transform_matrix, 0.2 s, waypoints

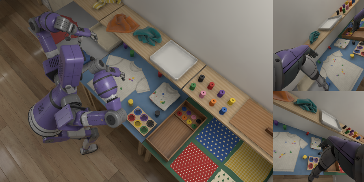R 377 -81 1187, -11 0 -99, 99 0 -11, 96, tips 15 -12 123, 21 106 124, 4 106 125, -13 107 122. L 307 185 1258, 0 -1 -100, -100 -1 0, 96, tips 15 12 123, 21 -106 124, 4 -106 125, -13 -107 122. Base. Camera 230 -779 2353, 19 43 -88, 92 -39 1
right matrix: 0.000 0.993 -0.115 0.377 1.000 0.001 0.004 -0.081 0.004 -0.115 -0.993 1.187; gripper: 0.096; thumb: 0.015 -0.012 0.123; index: 0.021 0.106 0.124; middle: 0.004 0.106 0.125; ring: -0.013 0.107 0.122
left matrix: 0.010 -1.000 0.002 0.307 -1.000 -0.010 -0.005 0.185 0.005 -0.002 -1.000 1.258; gripper: 0.096; thumb: 0.015 0.012 0.123; index: 0.021 -0.106 0.124; middle: 0.004 -0.106 0.125; ring: -0.013 -0.107 0.122
base: 0.000 0.000 0.000

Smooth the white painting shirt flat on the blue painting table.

right matrix: 0.000 0.993 -0.115 0.377 1.000 0.001 0.003 -0.080 0.003 -0.115 -0.993 1.187
left matrix: 0.106 -0.994 0.028 0.306 -0.989 -0.108 -0.097 0.232 0.100 -0.018 -0.995 1.248
